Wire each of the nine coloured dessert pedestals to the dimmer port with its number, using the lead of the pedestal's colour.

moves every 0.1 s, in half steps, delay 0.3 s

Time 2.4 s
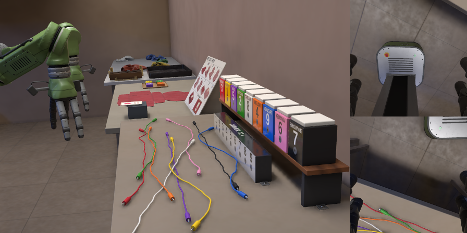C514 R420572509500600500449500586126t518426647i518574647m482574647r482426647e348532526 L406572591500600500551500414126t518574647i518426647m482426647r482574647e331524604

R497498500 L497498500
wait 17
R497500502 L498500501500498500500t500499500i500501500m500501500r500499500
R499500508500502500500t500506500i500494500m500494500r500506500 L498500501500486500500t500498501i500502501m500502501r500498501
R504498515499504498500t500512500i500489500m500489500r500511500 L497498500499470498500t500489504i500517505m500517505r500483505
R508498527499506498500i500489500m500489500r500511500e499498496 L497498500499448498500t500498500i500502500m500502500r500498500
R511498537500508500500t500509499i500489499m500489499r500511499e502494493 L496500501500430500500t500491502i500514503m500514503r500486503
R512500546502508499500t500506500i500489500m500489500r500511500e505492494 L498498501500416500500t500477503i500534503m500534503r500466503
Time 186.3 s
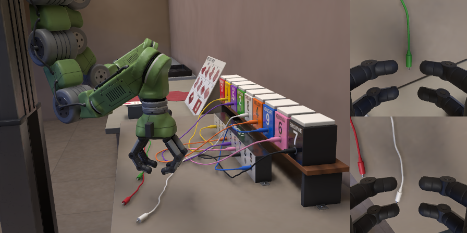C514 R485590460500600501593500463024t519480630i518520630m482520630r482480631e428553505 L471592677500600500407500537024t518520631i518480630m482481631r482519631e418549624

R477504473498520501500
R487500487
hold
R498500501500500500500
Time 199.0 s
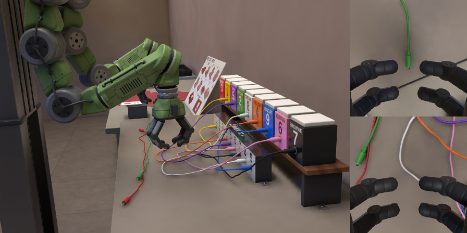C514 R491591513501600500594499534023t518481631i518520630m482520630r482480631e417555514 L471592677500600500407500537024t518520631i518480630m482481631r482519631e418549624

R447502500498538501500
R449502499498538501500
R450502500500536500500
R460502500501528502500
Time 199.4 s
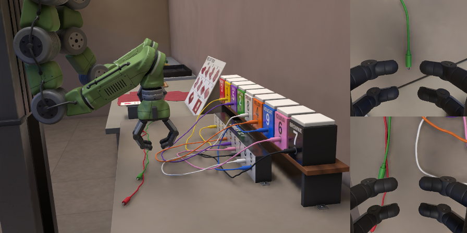C514 R480591514501600500600499506023t518481631i518520630m482520630r482480631e406555514 L471592677500600500407500537024t518520631i518480630m482481631r482519631e418549624

R472502499501518502500
R484502499500510500500
hold
hold
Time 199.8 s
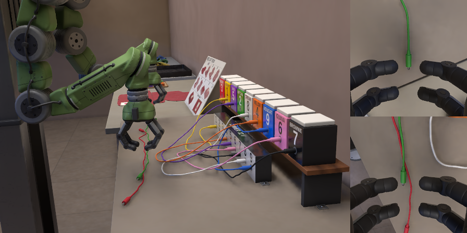C514 R471591514500600500598500482023t518481631i518520630m482520630r482480631e397554514 L471592677500600500407500537024t518520631i518480630m482481631r482519631e418549624

hold
hold
R500516503 L496516495
R500534510 L496536491500498500500
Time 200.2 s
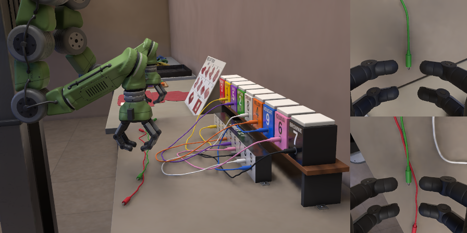C514 R470592514500600500598500480023t518481631i518520630m482520630r482480631e396553514 L471592677500600500407500537024t518520631i518480630m482481631r482519631e418549624

R501554514 L495558486
R503568513 L493572488500498500500
R503570510 L494572489500498500500
R499560506t500502500i500497500m500497500r500503500 L497562492t500498500i500502500m500503500r500497500
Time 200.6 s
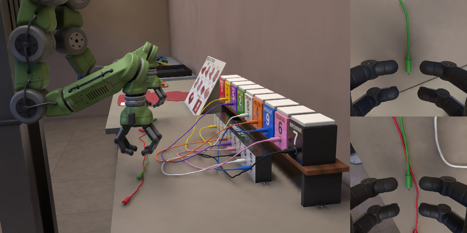C514 R470599515500600499598500480023t518481631i518520630m482520630r482480631e395554513 L470599675500600500407500536024t518520631i518480630m482481631r482519631e417552622

R498542501t500504500i500495500m500495500r500505500 L498544497502498499500t500496500i500505500m500505500r500495500
R497524500t500504500r500505500 L496526498t500496500m500505500r500495500
Rt500504500i500495500m500495500r500505500 L497510500t500496500i500505500m500505500r500495500
R499502498t500503500i500495500m500495500r500505500 Lt500497500i500505500m500505500r500495500
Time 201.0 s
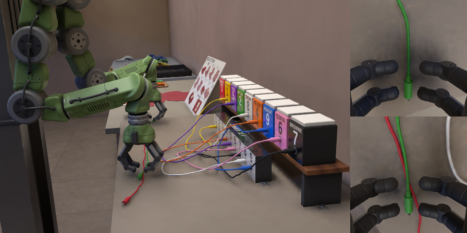C514 R470611517500600500598500480020t518482631i518518630m482518630r482482631e394553513 L470613674500600500406500535020t518518631i518482630m482483631r482517631e415554620

Rt500503500i500495500m500495500r500505500 Lt500497500i500505500m500505500r500495500
Rt500503500i500495500m500495500r500505500 Lt500497500i500505500m500502500r500498500
Rt500504500i500495500m500495500r500505500 Lt500496500i500505500m500500499r500500499
R497500500t500504500i500495500m500500499r500500499 Lt500496500i500505500m500500499r500500499
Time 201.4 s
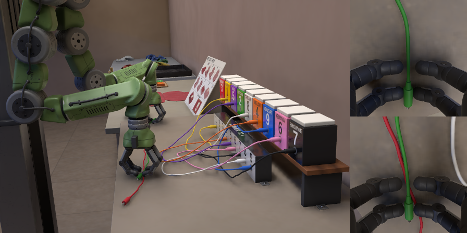C514 R470613517500600500598500480010t518487631i518512630m482512630r482488631e393553513 L469614674500600500406500535010t518514631i518488630m482487631r482513631e414554620

R488500501t500504500i500495500m500500499 Lt500496500i500505500
R480500503t500504500i500496500r500500499 Lt500496500i500505500
R476500505t500504500i500496500 L499500498t500496500i500505500
R476500505t500505500i500495500 Lt500495500i500506500
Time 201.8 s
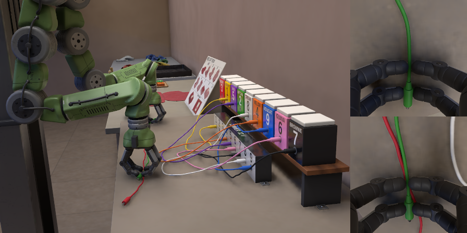C514 R469613517500600500598500480000t518491631i518507631m482512631r482489631e393553513 L469614674500600500406500535001t518510631i518492631m482487631r482513631e414554620

R484504502t500505499i500494500 Lt500496497i500507496m500506497r500494497
R493510500t500503499i500499499 Lt500488491i500519486m500518489r500482489
R497516500t500509493i500486491m500488494r500513493 Lt500481483i500528474m500528479r500472479
R497520500t500516486i500476480m500477484r500523483 Lt500479482i500530472m500529477r500471477
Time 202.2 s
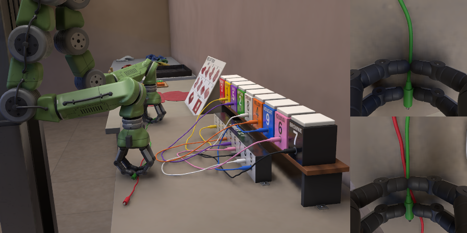C514 R466613518501600500598499480000t518494632i518506632m482512630r482489631e389552512 L469614674500600500406500535000t518508632i518493632m482487630r482513630e415554620

Rt500521482i500468472m500470476r500530475 Lt500480483
Rm500470475 Lm500528478
hold
hold
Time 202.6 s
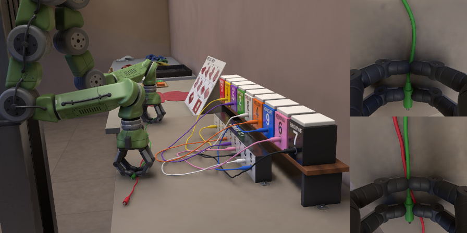C514 R465613518501600500598499480000t518494630i518507630m482512630r482489630e388552512 L469614674500600500406500535000t518507630i518494630m482489629r482510629e414554620

Li500530474
Ri500468473
L503500498
hold
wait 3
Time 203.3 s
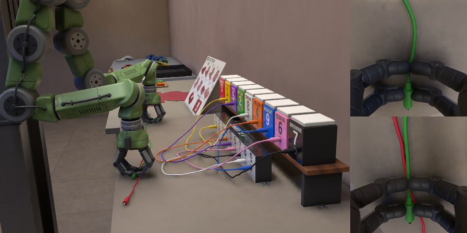C514 R465613518501600501598499479000t518494630i518507630m482512630r482489630e388552512 L469614674500600500406500535000t519507630i518494630m482489629r482510629e414554620

hold
hold
hold
hold
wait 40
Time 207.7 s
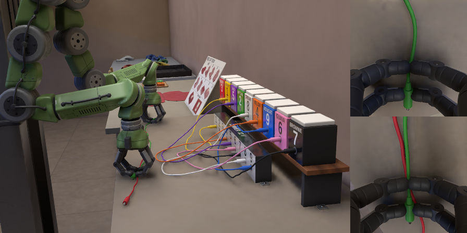C514 R465613518501600501598499479000t518494630i518507630m482512630r482489630e388552512 L469614674500600500406500535000t519507630i518494630m482489629r482510629e414554620

hold
hold
hold
hold
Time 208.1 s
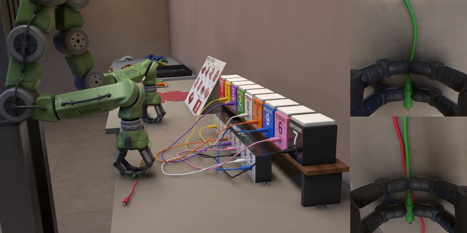C514 R465613518501600501598499479000t518494630i518507630m482512630r482489630e388552512 L469614674500600500406500535000t519507630i518494630m482489629r482510629e414554620

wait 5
R497506500 L500490500
R500494500 L502478499
R506472505 L506460495
R514450509i500471474 L510448493
